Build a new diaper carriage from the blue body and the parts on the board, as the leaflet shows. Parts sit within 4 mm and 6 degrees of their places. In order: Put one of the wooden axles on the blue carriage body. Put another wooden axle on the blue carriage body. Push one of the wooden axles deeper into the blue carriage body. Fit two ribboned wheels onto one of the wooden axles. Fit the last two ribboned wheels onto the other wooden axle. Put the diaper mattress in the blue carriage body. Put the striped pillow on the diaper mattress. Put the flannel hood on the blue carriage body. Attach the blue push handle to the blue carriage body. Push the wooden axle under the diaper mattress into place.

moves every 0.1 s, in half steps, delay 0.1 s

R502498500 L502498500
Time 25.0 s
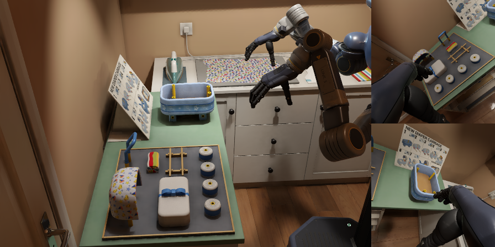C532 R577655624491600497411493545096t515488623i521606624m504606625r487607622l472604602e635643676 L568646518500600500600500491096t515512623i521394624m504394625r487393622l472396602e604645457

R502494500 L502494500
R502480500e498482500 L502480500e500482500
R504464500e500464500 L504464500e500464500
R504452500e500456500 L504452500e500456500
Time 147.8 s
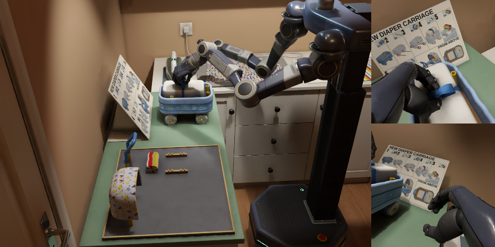C532 R499710720461577449414450491030t515524624i524569625m507569625r490540566l478539560e604701710 L493693658500595532600501498018t514471624i524438625m506438626r490457556l478458551e560670576

L502540498e506512498
L502526498t501493499i499504499e504508500
L504514498t500498500i500501500m500501500
Lt500501500i500499500m500499500
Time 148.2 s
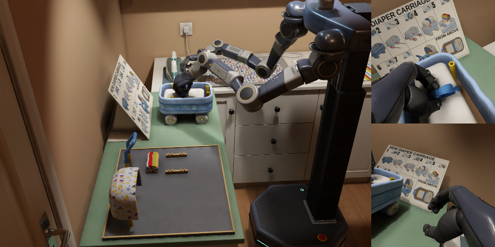C532 R499710720461577449414450491030t515524624i524569625m507569625r490540566l478539560e604701710 L493705658500595532600501498018t514471624i524439625m506438626r490457556l478458551e562674575

L502498496t500502500i500498500m500497500
Lt500503500i500497500m500496500
Lt500504500i500496500m500495500
Lt500505500i500492500m500492500r500500503l501502503
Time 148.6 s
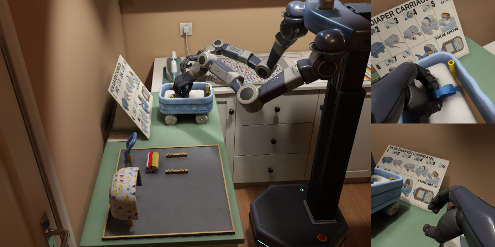C532 R499710720461577449414450491030t515524624i524569625m507569625r490540566l478539560e604701710 L493706658500595532600501498023t514474624i524436625m506435626r490457556l478458551e562674575

Lt501504500r500501504l500501503
Lr500502507l500501504
Lr500501504l500501502
Li500499500r499499503l501502504
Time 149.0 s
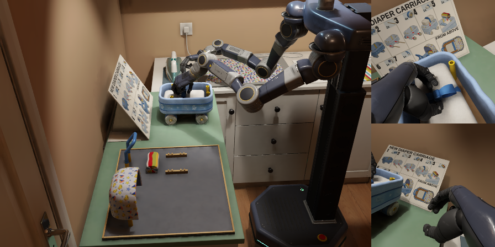C532 R499710720461577449414450491030t515524624i524569625m507569625r490540566l478539560e604701710 L493706658500595532600501498035t515478624i524429625m506428626r490458559l478459554e562674575

Lr500500502l501501504
Lr500500502
hold
Lr500501501l500500501
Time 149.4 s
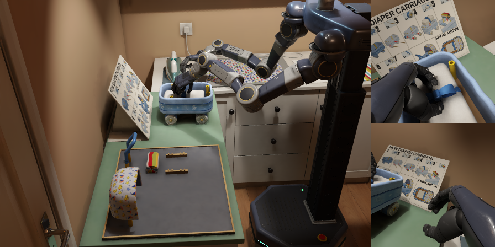C532 R499710720461577449414450491030t515524624i524569625m507569625r490540566l478539560e604701710 L493706658500595532600501498036t515479624i524428625m506427626r490459564l479461559e562674575

L502494498r500501501
L502468498
L502438494t500504500i500496500m501496500r500500501
L502418482t500513500i500487500m501487500r500500501
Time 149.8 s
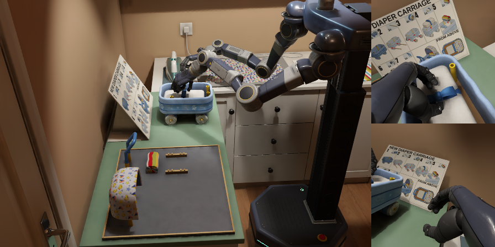C532 R499710720461577449414450491030t515524624i524569625m507569625r490540566l478539560e604701710 L493701658500595532600501498036t515479624i524428625m506427626r490460565l479461559e561673575

L499416464500500502500t500516500i500484500m500484500
L494442434500500504500t500513500e493486456
L490476408500498506500i500494500e506506432
L488494396500498506500
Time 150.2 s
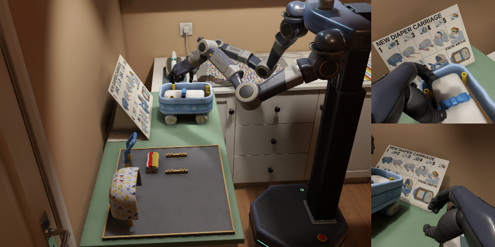C532 R499710720461577449414450492030t515524624i524569625m507569625r490540566l478539560e604701710 L492687650498595532600503499066t515493624i524413625m506412626r490460566l479461559e559668570

L488500394500498506500
L488504396500498506500
L488506398500500506500e529520437
L484512398500500506500e531518441
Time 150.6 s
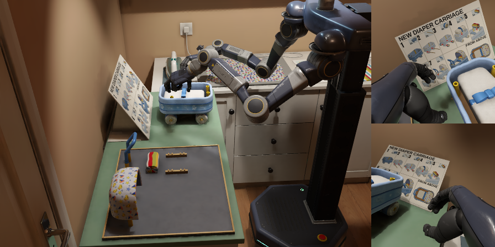C532 R499710720461577449414450491030t515524624i524569625m507569625r490540566l478539560e604701710 L489687627493594532600508500070t515496624i524411625m506411626r490460566l479461559e564674554

L480518398500498506500e533520449
L480524402500498504500e535520457
L478528403498498506500e535518463
L476536405500498506500e533518469
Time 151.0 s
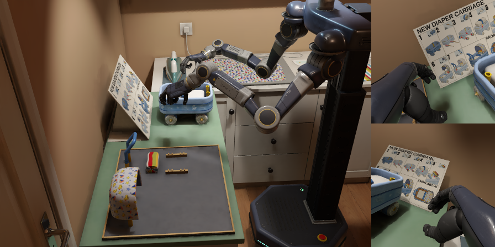C532 R499710720461577449414450491030t515524624i524569625m507569625r490540566l478539560e604701710 L484692602488594531599512501070t515496624i524411625m506411626r490460566l479461559e572679542

L474542407500498504500
L472546411500500504500
L470548415500500506500
L470550415500498506500
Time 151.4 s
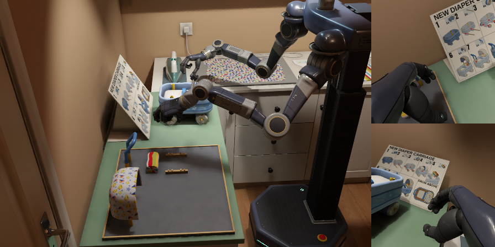C532 R499710720461577449414450491030t515524624i524569625m507569625r490540566l478539560e604701710 L477702582485594531599516502070t515496624i524411625m506411626r490460566l479461559e579682536

L470550415500498504500
L472548415500498504500e502496490
L474546419500498506500e498492492
L479536438
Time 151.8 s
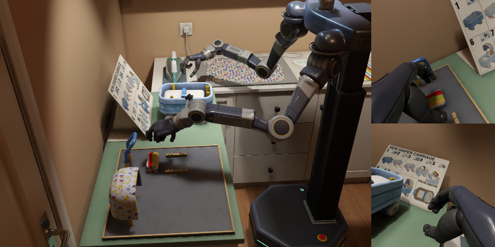C532 R499710720461577449414450491030t515524624i524569625m507569625r490540566l478539560e604701710 L470713564481593531598519503070t515496624i524411625m506411626r490460566l479461559e582683534

L487522458
L494510480498500502500
hold
R502498500
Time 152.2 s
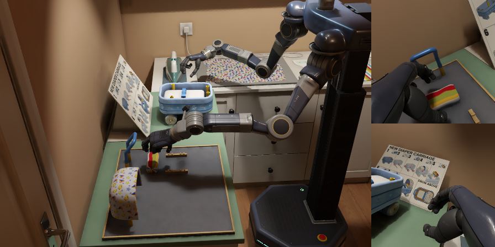C532 R499710720461577449414450491030t515524624i524569625m507569625r490540566l478539560e604701710 L467718556480593531598521503070t515496624i524411625m506411626r490460566l479461559e581682534

hold
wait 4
L502498502
hold
hold
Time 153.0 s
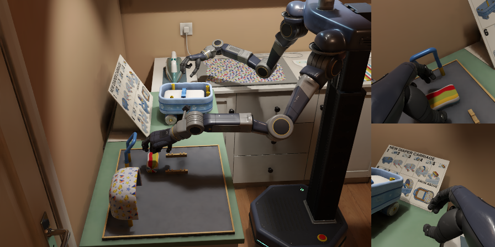C532 R499710720461577449414450491030t515524624i524569625m507569625r490540566l478539560e604701710 L467718556480593530598521503070t515496624i524411625m506411626r490460566l479461559e581682534

hold
L488520500
L476542499500502500500
L478552501
